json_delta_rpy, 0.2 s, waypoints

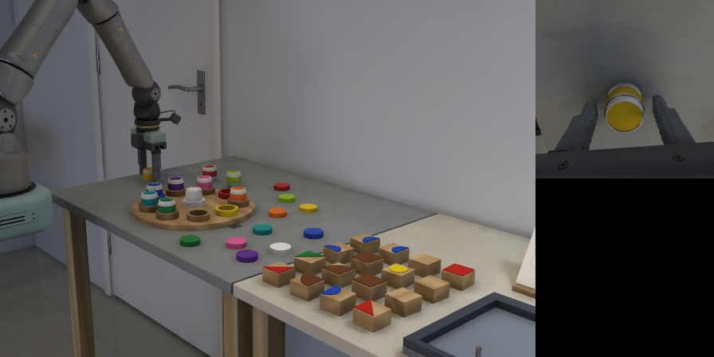R 501 116 32, 0 0 -100, 0 -100 0, 58. Camera -478 -1511 522, 63 73 -26, 75 -66 0

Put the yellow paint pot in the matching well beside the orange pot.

{"arm": {"position": {"x": 1.0, "y": 0.4, "z": 0.9}, "rotation": {"roll": 0.0, "pitch": 0.1, "yaw": 0.0}, "grip": 0.29}}
